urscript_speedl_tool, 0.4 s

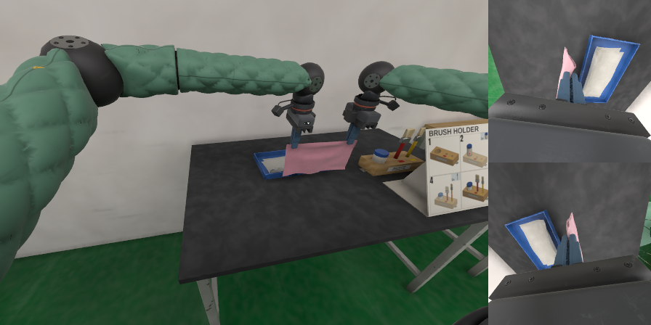R 379 292 591, -1 100 9, 13 9 -99, 2. L 173 292 564, -1 100 9, -13 -9 99, 2. Base. Camera 506, 0 55 84, 100 0 0

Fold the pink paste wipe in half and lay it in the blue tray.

speedl(in_tool([-0.025, -0.239, 0.015, 0.27, 0.00, -0.06]), a=5) # right
rq_move(246) # right
speedl(in_tool([0.024, 0.227, 0.015, -0.24, 0.01, -0.05]), a=5) # left
rq_move(244) # left
set_base([0.000, 0.000, 0.000])
